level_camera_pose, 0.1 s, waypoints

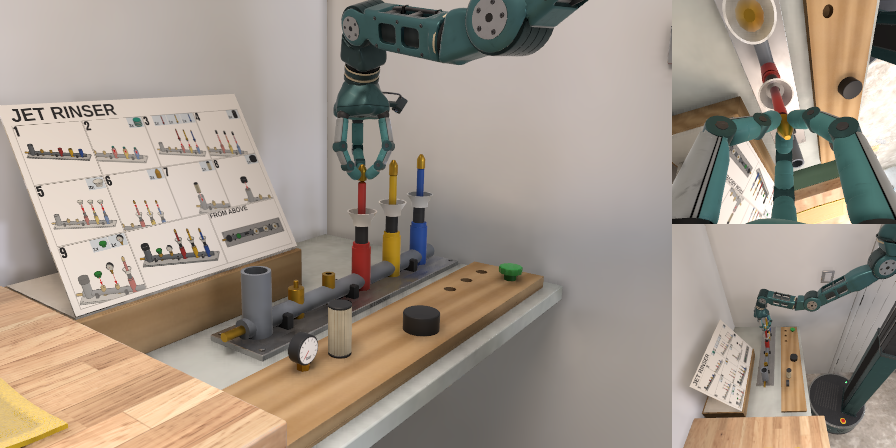R 46 183 1075, 3 98 -21, 13 -21 -97, 9, tips 0 -12 150, 11 6 151, -12 7 151. Base. Camera 382, 0 25 97, 100 0 0
R511546519503598479513479403009t500500500i500500500m500500500 B500500500

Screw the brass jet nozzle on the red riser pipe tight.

R511545519489598482451479415015t500522486i472484477m531482475
